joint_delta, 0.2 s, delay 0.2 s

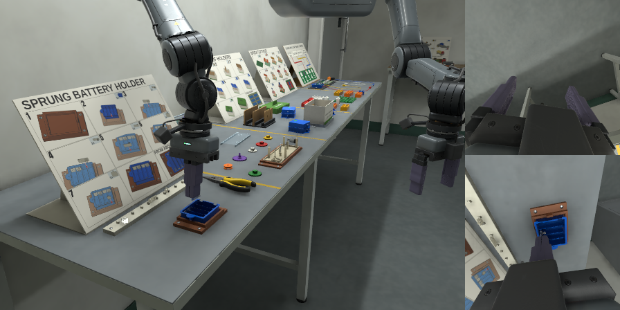R joints 25 81 -60 93 -51 -17 -33, 341 -562 62, 8 -11 -99, 78 62 0, 0. L joints 26 -10 -24 61 -43 -87 69, 494 -17 38, 0 0 -100, 0 -100 0, 94. Torso joints 534. Base. Camera 1026 -761 400, -86 37 -34, 40 92 -1

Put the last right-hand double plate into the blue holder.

R497498495496509499497501 B500500500
